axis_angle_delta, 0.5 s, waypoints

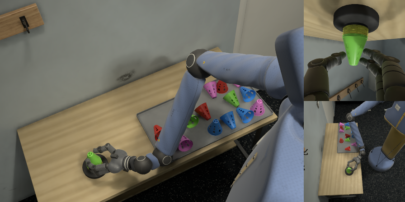R 817 66 102, 92 24 -31, -25 97 1, 44, tips 0 -36 177, 15 34 178, -15 27 178. Base. Camera 56 487 1570, 39 -45 -80, -82 -57 -8

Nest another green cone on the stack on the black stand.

position: 0.0 0.0 -0.1; rotation: 0.89 0.36 0.27 0.4; gripper: 5.7; thumb: 0.0 -0.6 0.0; index: 0.0 0.5 0.0; middle: 0.0 1.3 0.0
base: 0.0 0.0 -0.1
